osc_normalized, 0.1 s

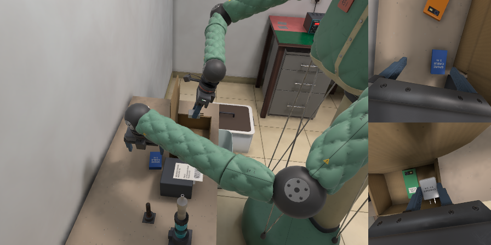R 580 -159 116, 28 -7 -96, -25 -97 0, 37. L 799 -14 71, -8 -25 -97, -95 30 1, 110. Camera 815 724 814, -16 -75 -64, -98 18 3

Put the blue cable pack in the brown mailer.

[0.017, 0.025, -0.001, 0.001, -0.004, -0.020, 0.41, -0.005, -0.001, -0.029, -0.003, 0.004, -0.008, -1.00]
